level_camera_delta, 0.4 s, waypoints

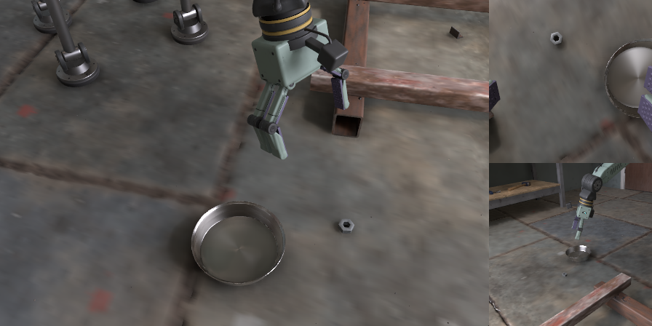R 82 446 440, 24 94 -23, -77 4 -63, 120. Camera 653, -2 76 65, 100 2 0

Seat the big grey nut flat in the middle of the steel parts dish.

R592458472484463490501
